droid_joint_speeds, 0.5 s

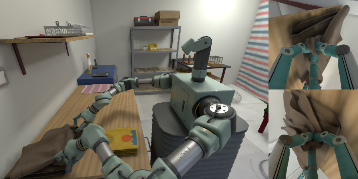R joints 80 28 -87 90 -156 68 74, 700 -80 843, 70 20 -68, -70 38 -60, 3, tips 0 -10 144, 6 5 143, -11 3 143. L joints 73 33 -78 94 -163 74 76, 695 132 844, 73 -15 -67, 63 54 56, 6, tips 0 13 144, 5 -7 143, -11 -4 143. Torso joints 253. Base. Camera 394 598 1379, -7 -92 -39, -100 9 -1

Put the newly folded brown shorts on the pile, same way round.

[0.01, 0.01, 0.01, 0.01, 0.02, 0.02, 0.00, 0.84, 0.000, -0.056, 0.027, 0.063, 0.036, 0.039, -0.059, 0.034, 0.039, 0.01, 0.01, 0.00, 0.00, 0.03, 0.01, -0.02, 1.00, 0.000, 0.042, 0.024, 0.049, -0.028, 0.036, -0.048, -0.027, 0.035, 0.000, 0.000, 0.000, 0.000]
